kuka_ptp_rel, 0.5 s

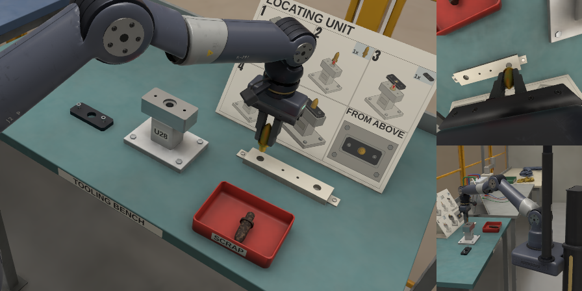R joints 6 67 33 0 80 -30, 707 -67 78, 0 0 -100, -41 91 0, 19. Torso joints 523. Base. Camera 127 -593 723, 49 56 -67, 82 -56 13

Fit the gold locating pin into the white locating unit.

PTP_REL {A1 -4.69, A2 -15.23, A3 18.47, A4 0.01, A5 -3.25, A6 4.68}
GRIP(0.0)
